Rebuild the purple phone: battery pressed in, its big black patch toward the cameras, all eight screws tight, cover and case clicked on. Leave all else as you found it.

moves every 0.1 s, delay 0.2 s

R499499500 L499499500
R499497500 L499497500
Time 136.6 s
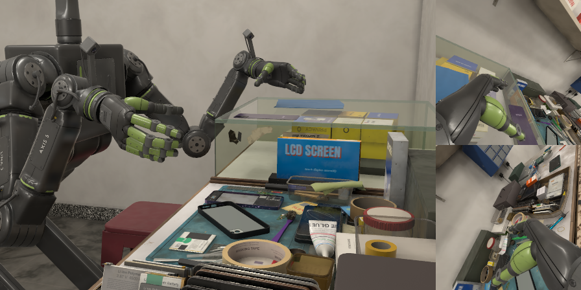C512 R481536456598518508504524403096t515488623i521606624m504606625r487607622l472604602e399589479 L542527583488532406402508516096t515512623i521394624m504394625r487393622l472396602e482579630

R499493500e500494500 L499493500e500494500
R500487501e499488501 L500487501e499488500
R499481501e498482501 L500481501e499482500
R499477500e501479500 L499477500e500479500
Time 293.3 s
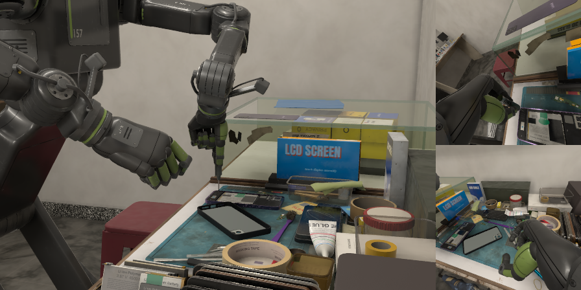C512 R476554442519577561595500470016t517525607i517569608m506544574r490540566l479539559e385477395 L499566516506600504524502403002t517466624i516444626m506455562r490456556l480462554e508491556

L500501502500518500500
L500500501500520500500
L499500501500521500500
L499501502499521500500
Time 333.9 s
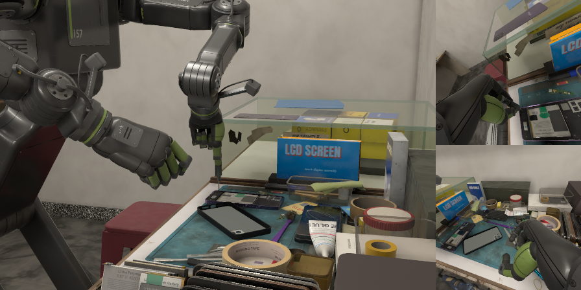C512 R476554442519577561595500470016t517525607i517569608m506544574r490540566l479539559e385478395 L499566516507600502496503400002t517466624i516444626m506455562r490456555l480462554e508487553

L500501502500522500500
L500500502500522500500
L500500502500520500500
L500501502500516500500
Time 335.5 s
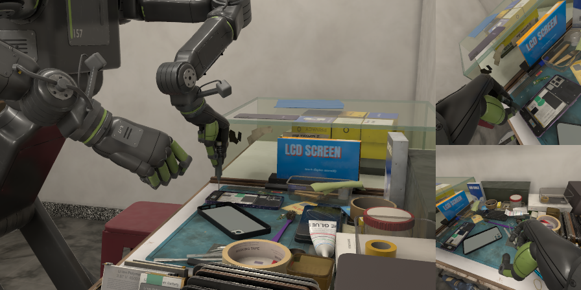C512 R476554442519577561595500470016t517525607i517569608m506544574r490540566l479539559e385477395 L500566516507600499446503416002t517466624i516444626m506455562r490456555l480462554e509481553

L499498501
L499496501
L499494501
L499493501500499500500
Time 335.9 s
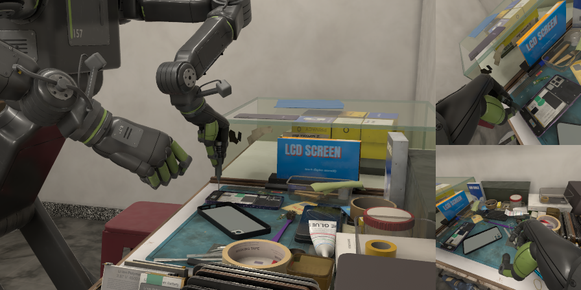C512 R476554442519577561595500470016t517525607i517569608m506544574r490540566l479539559e385477395 L499566516507600499446503416002t517466624i516444626m506455562r490456555l480462554e509481553

L499495501500492500500
L499497501500484500500
L499498501500475500500
L499498500500466500500
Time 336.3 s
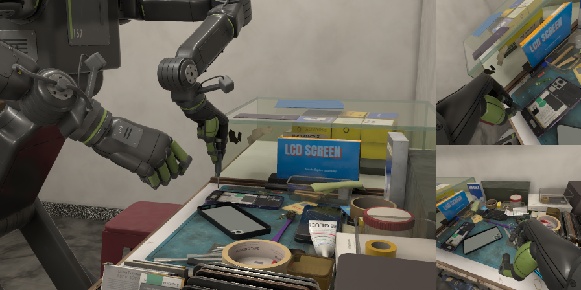C512 R476554442519577561595500470016t517525607i517569608m506544574r490540566l479539559e385477395 L499564516507600500456503410002t517466624i516444626m506455562r490456555l480462554e509481553

L499498500500456500500
L498499500500449500500
L499499499500446500500
L500499499500446500500
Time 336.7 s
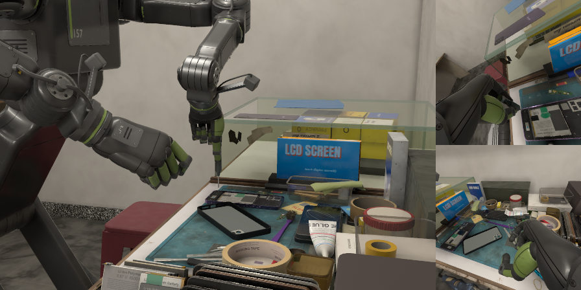C512 R476554442519577561595500470016t517525607i517569608m506544574r490540566l479539559e385477395 L499563516507600503507503400002t517466624i516444626m506455562r490456555l480462554e508485554

L500499500499446500500
L500500500499446499500
L500500500500445499500
L500501500500447500500e503504536
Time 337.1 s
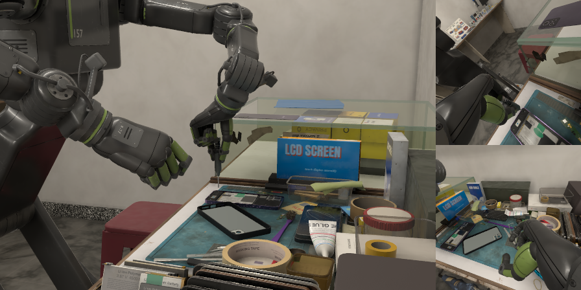C512 R476554442519577561595500470016t517525607i517569608m506544574r490540566l479539559e385477395 L499563515502600507577503436002t517466624i516444626m506455562r490456555l480462554e509491560

L501500500499454500500
L501500501499461500500
L500500501500471500500
L500500501500480500500
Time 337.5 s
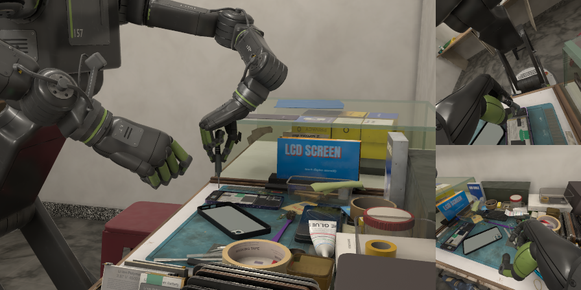C512 R476554443519577561595500470016t517525607i517569608m506544574r490540566l479539559e385477395 L499564514497600507600503504002t517466624i516444626m506455562r490456555l480462554e511493575

L499499501499489500500
L499499501
hold
hold
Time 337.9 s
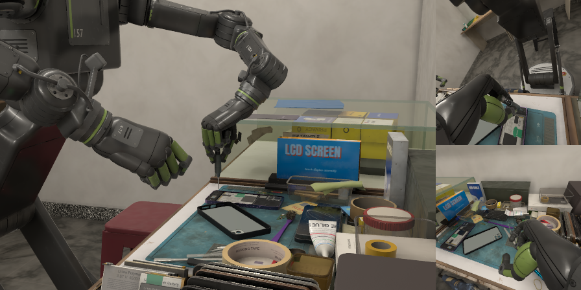C512 R476554443519577561595500470016t517525607i517569608m506544574r490540566l479539559e385477395 L499564514495600506595503530002t517466624i516444626m506455562r490456555l480462554e510494584

L500502501
L500503501
L499503501
L499502501
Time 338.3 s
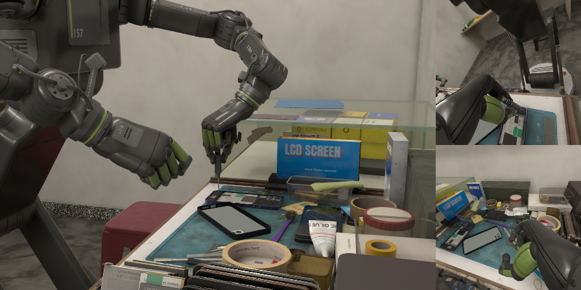C512 R476554442519577561595500470016t517525607i517569608m506544574r490540566l479539559e385477395 L499565514495600506595503530002t517466624i516444626m506455562r490456555l480462554e510494584

L499502501
L500501501
L500502501
hold
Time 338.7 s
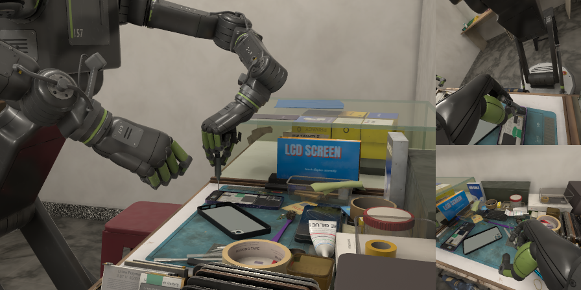C512 R476554443519577561595500470016t517525607i517569608m506544574r490540566l479539559e385477395 L499566514495600505595503530002t517466624i516444626m506455562r490456555l480462554e510495584

L499502502
hold
hold
L499502502500505500500
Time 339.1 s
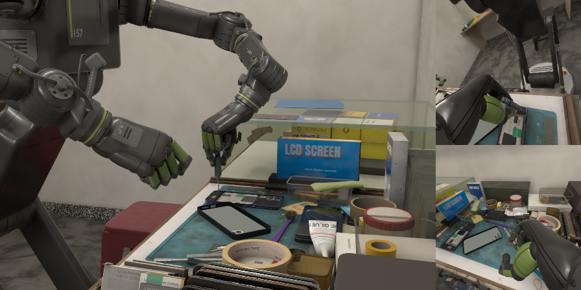C512 R476554442519577561595500470016t517525607i517569608m506544574r490540566l479539559e385477395 L499566514495600505595503530002t517466624i516444626m506455562r490456555l480462554e510495584

L499502502500511500500
L499502502500516500500
L499502502500518500500
L499502502501519500500
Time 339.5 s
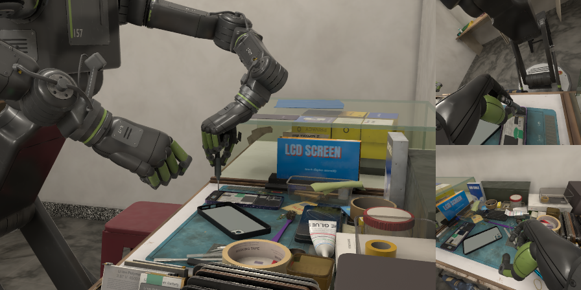C512 R476554443519577561595500470016t517525607i517569608m506544574r490540566l479539559e385477395 L499566514496600506599503517002t517466624i516444626m506455562r490456555l480462554e510495580

L499502502501519500500
L499502502500519500500
L500502503500519500500
L499502503500517499500
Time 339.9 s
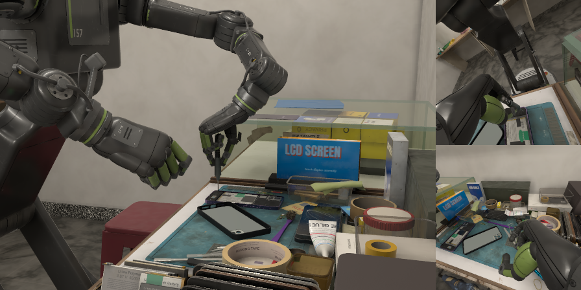C512 R476554442519577561595500470016t517525607i517569608m506544574r490540566l479539559e385477395 L499566514497600507599503489002t517466624i516444626m506455562r490456555l480462554e510494573

L499502502500514499500
L500502502500508500500
hold
hold
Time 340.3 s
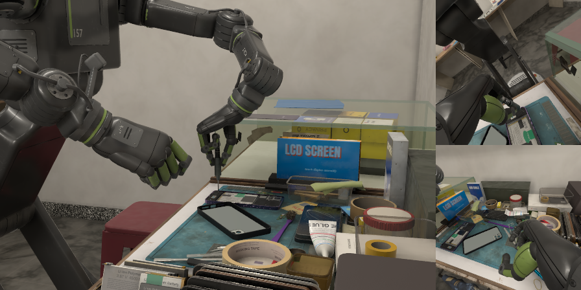C512 R476554442519577561595500470016t517525607i517569608m506544574r490540566l479539559e385477395 L499566515499600507596503471002t517466624i516444626m506455562r490456555l480462554e510494569

hold
hold
hold
hold
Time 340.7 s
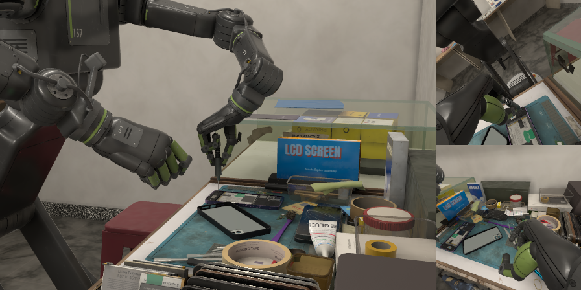C512 R476554443519577561595500470016t517525607i517569608m506544574r490540566l479539559e385477395 L499566515499600507595503470002t517466624i516444626m506455562r490456555l480462554e510494568

hold
hold
hold
hold
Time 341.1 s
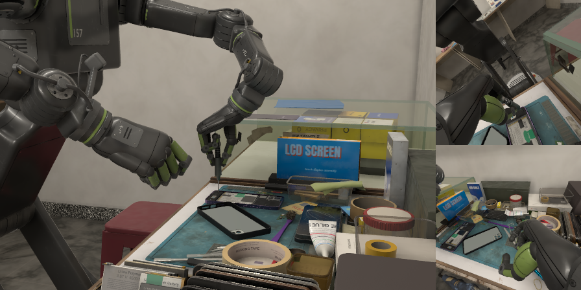C512 R476554442519577561595500470016t517525607i517569608m506544574r490540566l479539559e385477395 L499566515499600507595503470002t517466624i516444626m506455562r490456555l480462554e510494568

hold
L499502502500506500500
L499502502500513500500
L500502502500518500500
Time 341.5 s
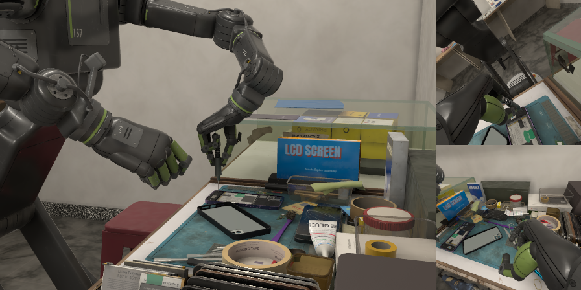C512 R476554443519577561595500470016t517525607i517569608m506544574r490540566l479539559e385477395 L499566515499600507594503467002t517466624i516444626m506455562r490456555l480462554e510494568

L500502502500520500500
L499502502500521500500
L499501502500522500500
L500501503500522499500
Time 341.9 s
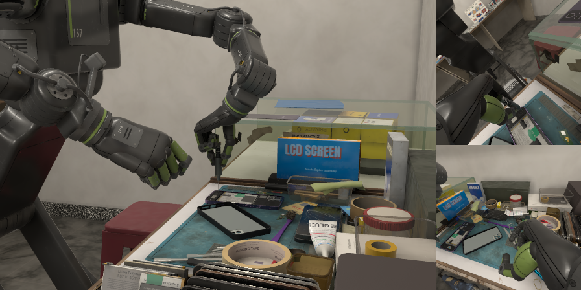C512 R476554442519577561595500470016t517525607i517569608m506544574r490540566l479539559e385477395 L499566515501600507584503445002t517466624i516444626m506455562r490456555l480462554e509493564

L500502503500522499500
L499502502500522500500
L499501502500522500500
L499501502500522500500
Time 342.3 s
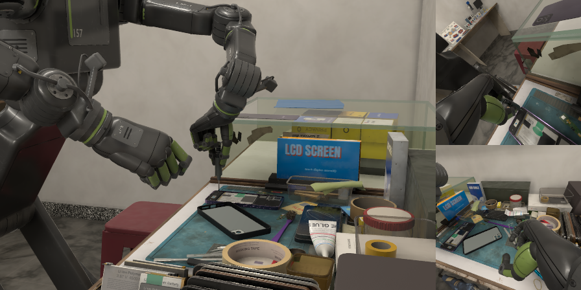C512 R476554442519577561595500470016t517525607i517569608m506544574r490540566l479539559e385477395 L499566515504600506562503422002t517466624i516444626m506455562r490456555l480462554e509492559

L499501502500521500500
L500501502500519500500
L500501502500516500500
L499501502500509500500
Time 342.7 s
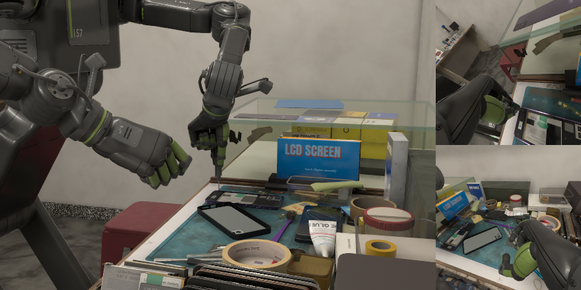C512 R476554442519577561595500470016t517525607i517569608m506544574r490540566l479539559e385477395 L499566515505600505535503407002t517466624i516444626m506455562r490456555l480462554e508490555

L499501502500503500500
hold
hold
hold
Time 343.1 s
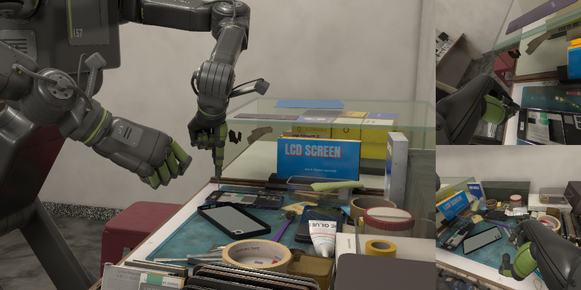C512 R476554442519577561595500470016t517525607i517569608m506544574r490540566l479539559e385477395 L499566516506600504525503403002t517466624i516444626m506455562r490456555l480462554e508489554

hold
hold
hold
hold
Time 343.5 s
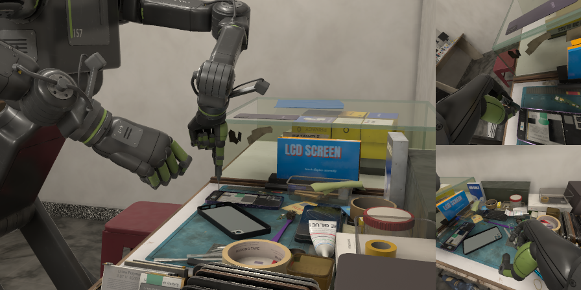C512 R476554442519577561595500470016t517525607i517569608m506544574r490540566l479539559e385477395 L499566516506600504525503403002t517466624i516444626m506455562r490456555l480462554e508489554

hold
hold
hold
L500501501500506500500
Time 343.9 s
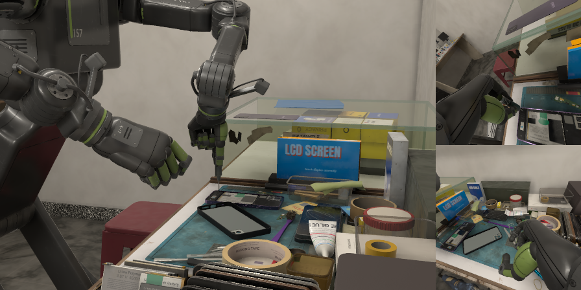C512 R476554442519577561595500470016t517525607i517569608m506544574r490540566l479539559e385477395 L499566516506600504525503403002t517466624i516444626m506455562r490456555l480462554e508489554

L499501502500512500500
L499501502500517500500
L500501502500519500500
L500501502500520500500
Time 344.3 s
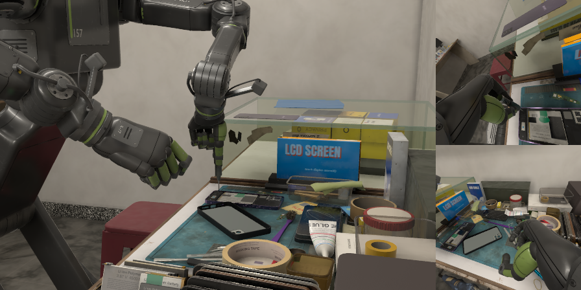C512 R476554442519577561595500470016t517525607i517569608m506544574r490540566l479539559e385477395 L499566516507600503510503401002t517466624i516444626m506455562r490456555l480462554e508488554

L500501502500520500500
L500501502500518500500
L499501502500515500500
L499501502500509500500
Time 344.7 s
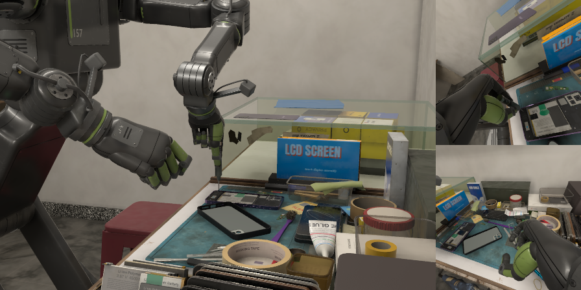C512 R476554442519577561595500470016t517525607i517569608m506544574r490540566l479539559e385477395 L499566516507600502485503401002t517466624i516444626m506455562r490456555l480462554e508486553

hold
hold
hold
L500501501500506500500
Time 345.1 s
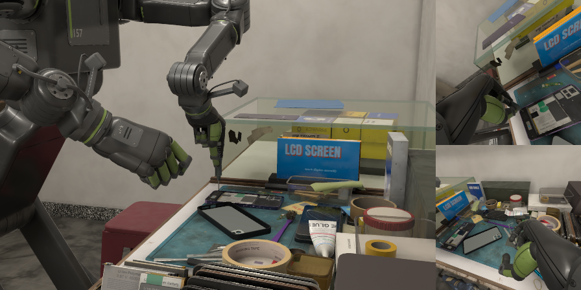C512 R476554442519577561595500470016t517525607i517569608m506544574r490540566l479539559e385477395 L499566516508600501474503403002t517466624i516444626m506455562r490456555l480462554e508484553

L500501502500512500500
L499501502500516500500
L500501502500519500500
L500501502500520500500
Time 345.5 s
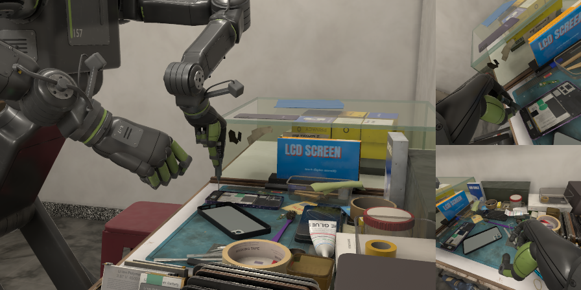C512 R476554442519577561595500470016t517525607i517569608m506544574r490540566l479539559e385477395 L499566516508600500463503407002t517466624i516444626m506455562r490456555l480462554e508484553

L500501502500520500500
L500500502500518500500
L500501502500515500500
L500501502500509500500
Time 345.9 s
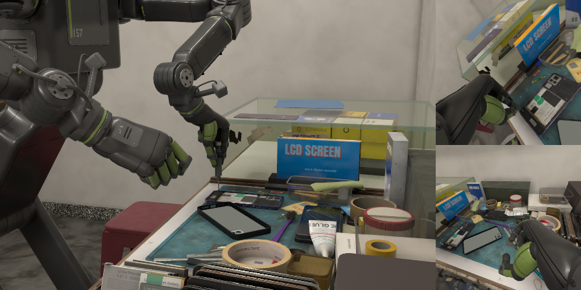C512 R476554442519577561595500470016t517525607i517569608m506544574r490540566l479539559e385477395 L499566516507600498436503423002t517466624i516444626m506455562r490456555l480462554e509480553

hold
hold
hold
hold
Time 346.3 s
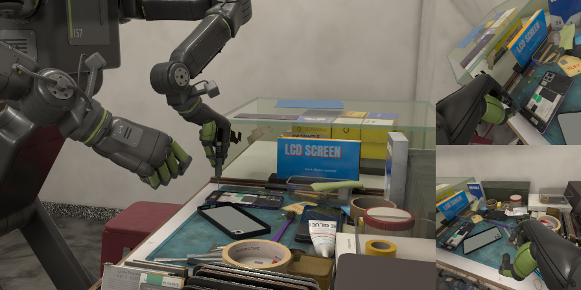C512 R476554442519577561595500470016t517525607i517569608m506544574r490540566l479539559e385477395 L500566516507600497430503428002t517466624i516444626m506455562r490456555l480462554e509479554

hold
hold
hold
hold
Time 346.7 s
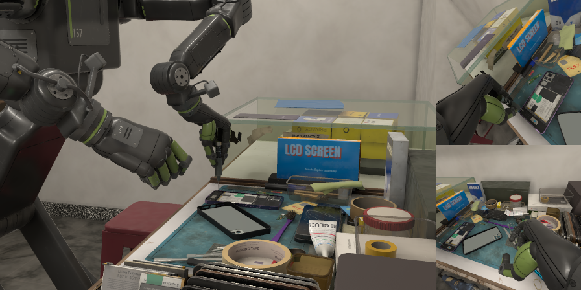C512 R476554442519577561595500470016t517525607i517569608m506544574r490540566l479539559e385477395 L500566516507600497430503428002t517466624i516444626m506455562r490456555l480462554e509479554

hold
hold
L500501501500506500500
L500501502500512500500e501501504
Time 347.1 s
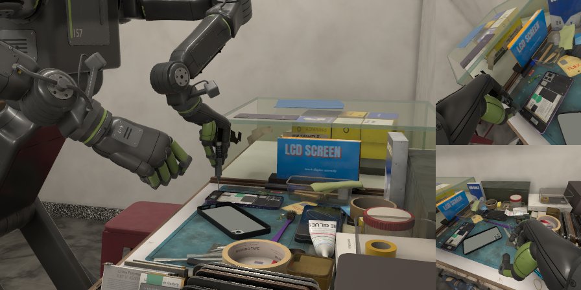C512 R476554442519577561595500470016t517525607i517569608m506544574r490540566l479539559e385477395 L500566516507600497430503428002t517466624i516444626m506455562r490456555l480462554e509479554

L499501502500516500500e503504510
L500501502500519500500e503508513
L500500502500520500500e504507516
L500500502500520500500e503507517
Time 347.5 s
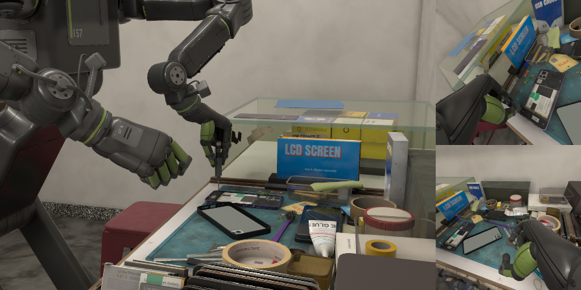C512 R476554442519577561595500470016t517525607i517569608m506544574r490540566l479539559e385477395 L500566516507600496419503442002t517466624i516444626m506455562r490456555l480462554e510479556

L500501501500518500500e503508517
L500501501500515500500e502509516
L499500501500509500500
hold
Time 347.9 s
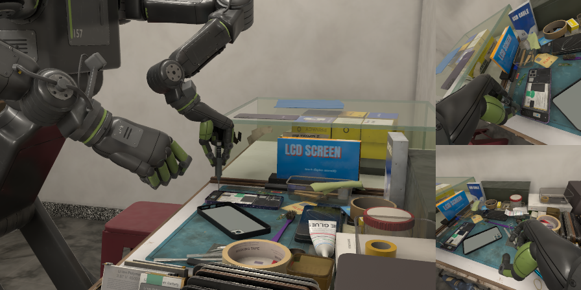C512 R476554443519577561595500470016t517525607i517569608m506544574r490540566l479539559e385477395 L500566516505600494405503468002t517466624i516444626m506455562r490456555l480462554e511482565

hold
hold
hold
hold
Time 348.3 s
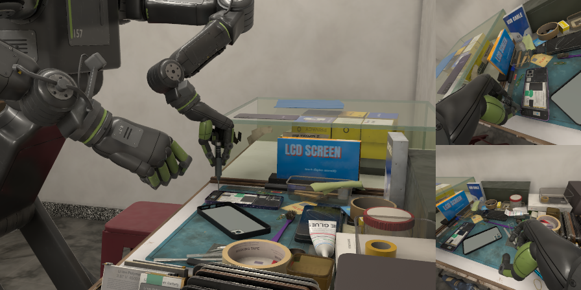C512 R476554442519577561595500470016t517525607i517569608m506544574r490540566l479539559e385477395 L500566516505600494404503471002t517466624i516444626m506455562r490456555l480462554e511483565

hold
hold
hold
hold
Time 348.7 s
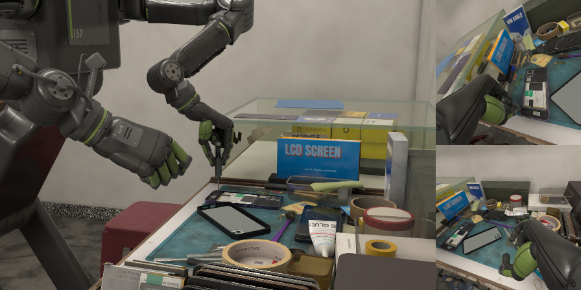C512 R476554443519577561595500470016t517525607i517569608m506544574r490540566l479539559e385477395 L500566516505600494404503471002t517466624i516444626m506455562r490456555l480462554e511483565

L500499502
L500496502
L500494501
L499493501500499500500
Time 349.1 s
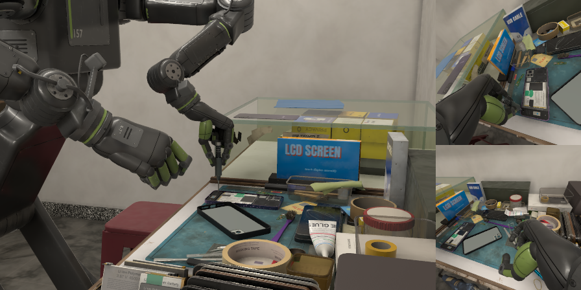C512 R476554442519577561595500470016t517525607i517569608m506544574r490540566l479539559e385477395 L500566517505600494404503471002t517466624i516444626m506455562r490456555l480462554e512482566

L499494501500495500500
L499496502500488500500
L498498501500481500500
L498498501500475500500
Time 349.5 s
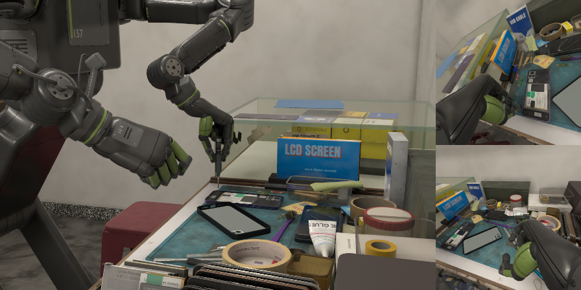C512 R476554443519577561595500470016t517525607i517569608m506544574r490540566l479539559e385477395 L500564517505600495407503463002t517466624i516444626m506455562r490456555l480462554e511482565

L498499500500468500500
L499499500500463500500e495509483
L498500501500465500500e496501483
L499500500500470500500e497496485
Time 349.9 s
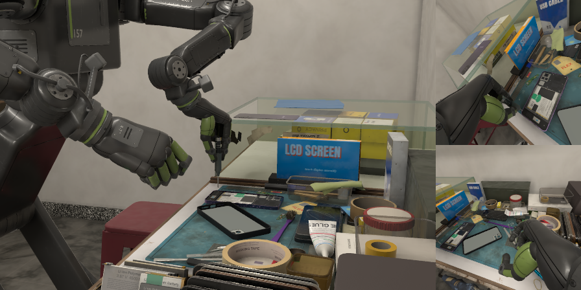C512 R476554442519577561595500470016t517525607i517569608m506544574r490540566l479539559e385477395 L499564517507600497428503431002t517466624i516444626m506455562r490456555l480462554e510487562

L499501500500478500500
L499501501500485500500
L499500502500492500500
hold
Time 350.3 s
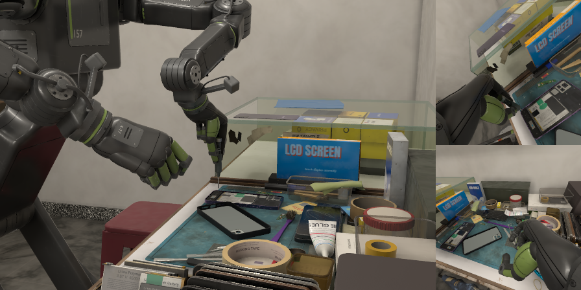C512 R476554442519577561595500470016t517525607i517569608m506544574r490540566l479539559e385478395 L499564516507600500463503407002t517466624i516444626m506455562r490456555l480462554e509488556

hold
hold
L499501501
L499503501
L499504501
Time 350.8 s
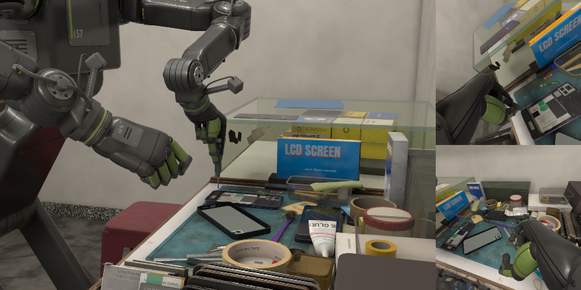C512 R476554442519577561595500470016t517525607i517569608m506544574r490540566l479539559e385478395 L499564516507600501465503406002t517466624i516444626m506455562r490456555l480462554e509488556

L500503501
hold
L499501501
hold
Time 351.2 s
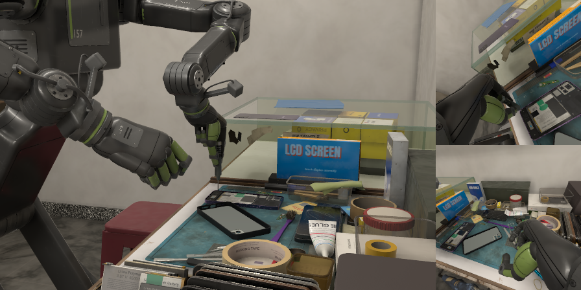C512 R476554442519577561595500470016t517525607i517569608m506544574r490540566l479539559e385478395 L499566516507600501465503406002t517466624i516444626m506455562r490456555l480462554e509489556

L499501501
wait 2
L499502501500505500500
L499502502500511500500
L500502502499516500500
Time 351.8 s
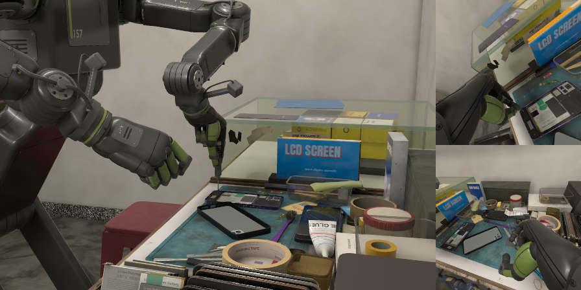C512 R476554442519577561595500470016t517525607i517569608m506544574r490540566l479539559e385478395 L499566516507600501464503407002t517466624i516444626m506455562r490456555l480462554e508489555

L500502502499519500500
L500502502500520500500
L500502502500520500500
L500502501500520500500
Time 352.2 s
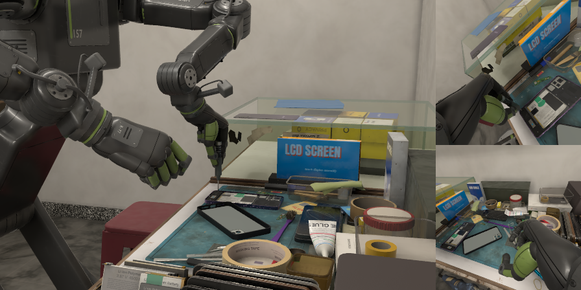C512 R476554442519577561595500470016t517525607i517569608m506544574r490540566l479539559e385477395 L499566516508600498443503418002t517466624i516444626m506455562r490456555l480462554e509486556

L500502502500520500500
L500501502500520500500
L499501502500519501500
L499501502500517501500e502496508
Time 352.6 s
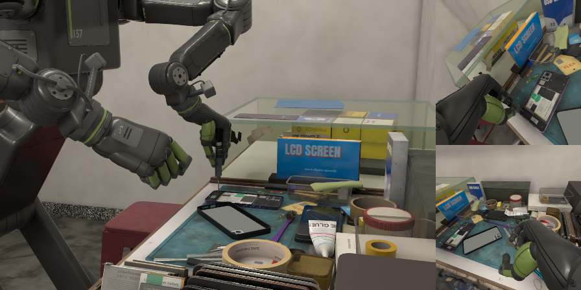C512 R476554442519577561595500470016t517525607i517569608m506544574r490540566l479539559e385478395 L500566516507600496424503435002t517466624i516444626m506455562r490456555l480462554e510483558

L500501501500514500500e502504510
L499501501500509500500
L499501502
hold
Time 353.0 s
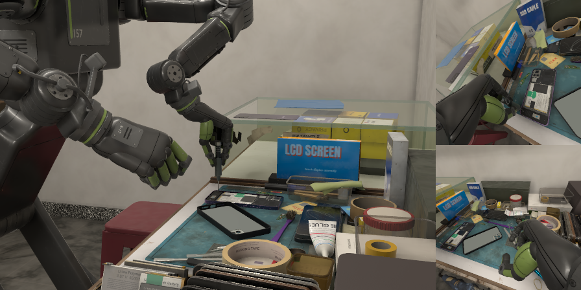C512 R476554442519577561595500470016t517525607i517569608m506544574r490540566l479539559e385477395 L500566516506600495410503457002t517466624i516444626m506455562r490456555l480462554e511481562

hold
hold
hold
hold
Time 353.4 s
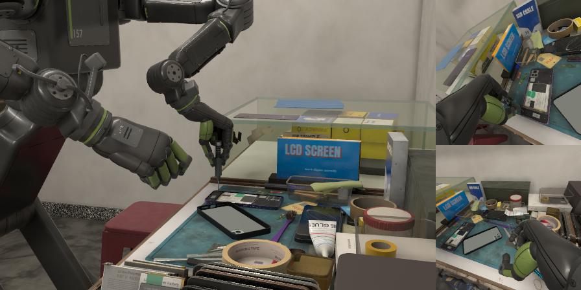C512 R476554442519577561595500470016t517525607i517569608m506544574r490540566l479539559e385477395 L500566516505600495409503459002t517466624i516444626m506455562r490456555l480462554e511481562

hold
hold
hold
hold
